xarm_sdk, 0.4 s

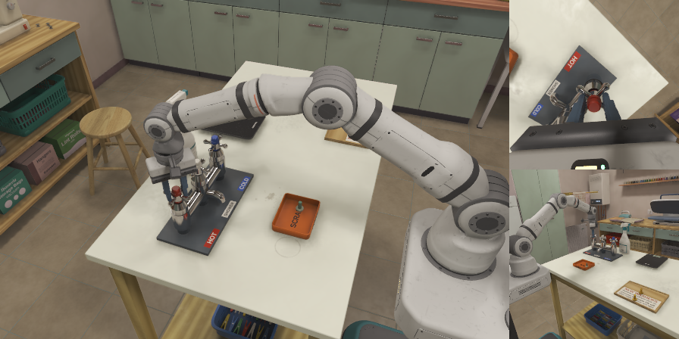R 750 101 155, 1 0 -100, 71 71 1, 31. Base. Camera 279 728 900, 28 -70 -66, -93 -36 -1
arm.set_servo_cartesian([749.8, 101.1, 155.2, 179.6, 0.2, 135.0])
arm.set_gripper_position(239)
base.move(0.0, 0.0, 0.0)

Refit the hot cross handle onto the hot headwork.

arm.set_servo_cartesian([749.9, 101.2, 141.6, 179.6, 0.2, 135.0])
arm.set_gripper_position(134)
base.move(0.1, 0.0, 0.0)
